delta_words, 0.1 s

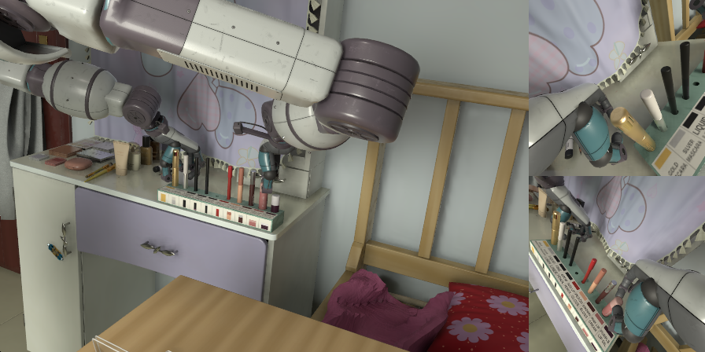R 42 467 1247, -2 100 4, 2 -4 100, 6, tips 24 38 133, 28 74 136, 9 56 78. L -195 531 1438, 0 100 0, -72 0 -69, 18, tips 24 -32 133, 26 -85 135, 9 -54 93. Base. Camera 551, 3 33 94, 100 -8 0

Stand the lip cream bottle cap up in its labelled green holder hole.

R down 5 near 1 close 6t502509496i501491496m500500500 L right 0 open 1t500500500i500500500m500500500 B500500500
